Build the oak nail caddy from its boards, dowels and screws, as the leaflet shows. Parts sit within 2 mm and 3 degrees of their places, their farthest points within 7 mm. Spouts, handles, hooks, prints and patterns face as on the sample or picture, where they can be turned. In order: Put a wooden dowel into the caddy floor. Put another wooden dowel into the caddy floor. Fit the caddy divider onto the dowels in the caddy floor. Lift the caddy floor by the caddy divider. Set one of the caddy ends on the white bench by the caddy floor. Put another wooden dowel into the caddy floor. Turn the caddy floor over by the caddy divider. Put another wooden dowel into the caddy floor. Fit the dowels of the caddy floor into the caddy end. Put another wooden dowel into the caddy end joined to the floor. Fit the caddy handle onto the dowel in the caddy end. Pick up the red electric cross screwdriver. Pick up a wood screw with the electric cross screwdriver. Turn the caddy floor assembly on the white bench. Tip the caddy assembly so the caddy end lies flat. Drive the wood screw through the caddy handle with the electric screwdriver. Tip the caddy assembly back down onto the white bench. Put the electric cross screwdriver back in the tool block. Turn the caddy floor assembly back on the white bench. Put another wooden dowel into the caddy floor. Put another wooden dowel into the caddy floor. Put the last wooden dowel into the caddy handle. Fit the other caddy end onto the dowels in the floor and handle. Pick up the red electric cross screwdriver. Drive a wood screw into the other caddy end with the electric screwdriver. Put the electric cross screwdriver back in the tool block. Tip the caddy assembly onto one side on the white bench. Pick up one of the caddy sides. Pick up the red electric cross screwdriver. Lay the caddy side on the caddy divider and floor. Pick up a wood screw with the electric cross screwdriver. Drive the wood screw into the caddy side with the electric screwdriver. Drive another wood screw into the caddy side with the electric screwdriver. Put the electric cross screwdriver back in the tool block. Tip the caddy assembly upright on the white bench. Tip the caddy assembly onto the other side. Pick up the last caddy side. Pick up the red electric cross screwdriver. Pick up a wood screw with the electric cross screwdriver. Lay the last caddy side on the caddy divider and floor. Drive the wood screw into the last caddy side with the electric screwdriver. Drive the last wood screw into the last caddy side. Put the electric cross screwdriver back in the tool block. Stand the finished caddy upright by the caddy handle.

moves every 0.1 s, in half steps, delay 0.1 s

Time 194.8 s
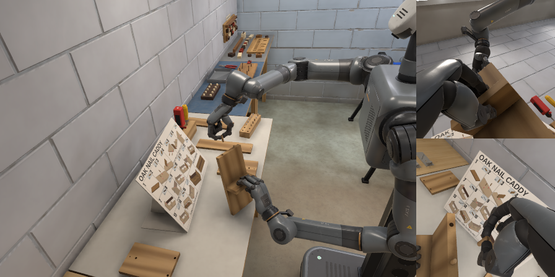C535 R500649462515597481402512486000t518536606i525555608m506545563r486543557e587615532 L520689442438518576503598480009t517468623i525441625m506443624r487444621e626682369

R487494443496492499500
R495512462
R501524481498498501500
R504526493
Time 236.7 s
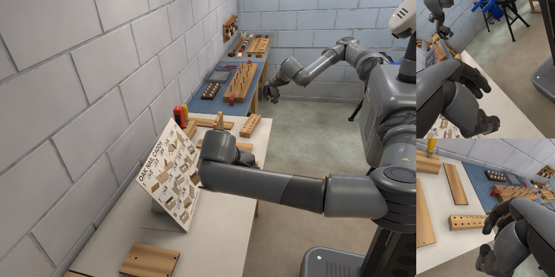C535 R564652546499600501467499594006t517530608i525563609m506544575r487540566e654606566 L514641394499600501452500412042t517482623i526424624m506424624r485424621e574595330

R550434554499534498500
R543440548499530498500
R534452538499524498500
R522470525500516500500
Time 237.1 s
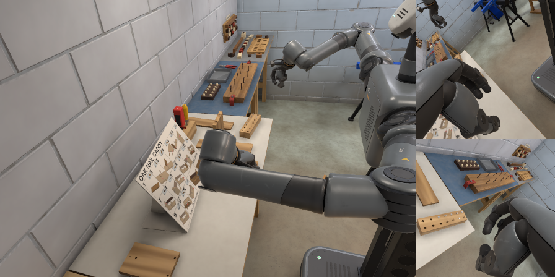C535 R574639556500600500489500599006t517530608i525563609m506544575r487540566e663591562 L515641394499600501452500412042t517482623i526424624m506424624r485424621e574595330

R512484513
R504494505501502498500
R501498502
R500502500500500500500
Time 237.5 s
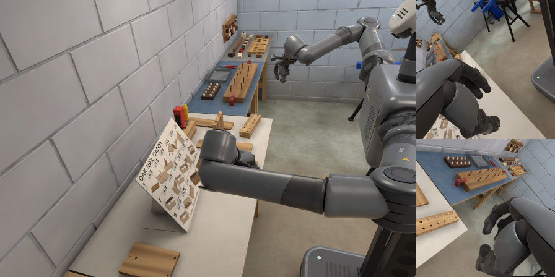C535 R576637558500600501492499600006t517530608i525563609m506544575r487540566e664589562 L514641394499600501452500412042t517482623i526424624m506424624r485424621e574595330

R500502500
hold
B500500496
B500500487
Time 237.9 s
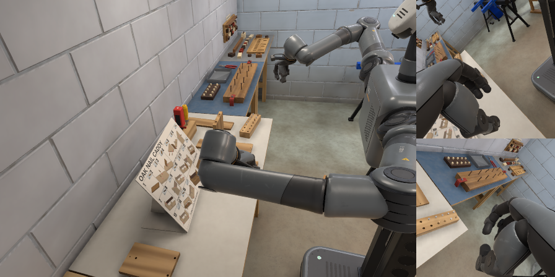C535 R576637558500600500492500600006t517530608i525563609m506544575r487540566e665589561 L514641394499600501452500412042t517482623i526424624m506424624r485424621e574595331

L500500500 B500500472
R501500502 B500500458
L502498506 B500500446
R504500505 B500500438
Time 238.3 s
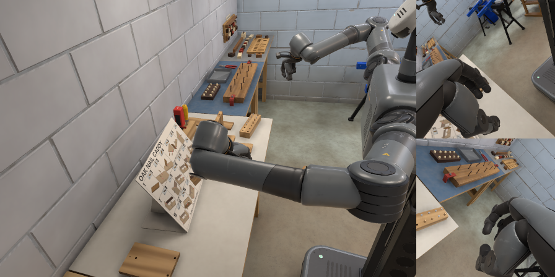C535 R590637565500600501504499600006t517530608i525563609m506544575r487540566e679589559 L511641410499600501443500418042t517482623i526424624m506424624r485424621e562595340

B500500431
B500500427
L500500500 B500500425
B500500427
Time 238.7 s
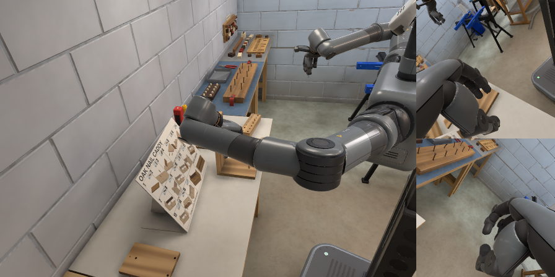C535 R616637575500600500522500598006t517530608i525563609m506544575r487540566e699588553 L508641437499600501428500430042t517482623i526424624m506424624r485424621e548595356

B500500431
B500500438
B500500447
L500500497 B500500458
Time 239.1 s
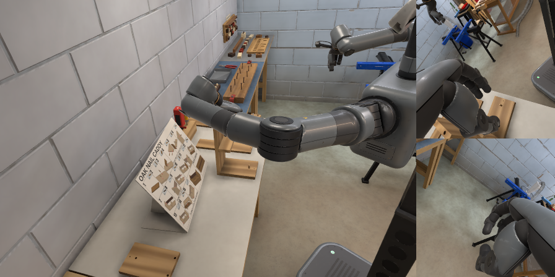C535 R648637580500600500543500590006t517530608i525563609m506544575r487540566e727588538 L513641469499600501415500448042t517482623i526424624m506424624r485424621e532595384

R497500497 L498500496 B500500471
B500500485
R496498499 L498500496 B502500497
B510500501
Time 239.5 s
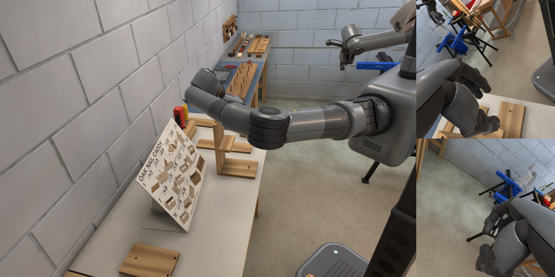C535 R656638580500600500548500588006t517530608i525563609m506544575r487540566e733588533 L515641477499600501412500453042t517482623i526424624m506424624r485424621e529595391

B522500501
L495504506 B533500501
B543500501
B551500501
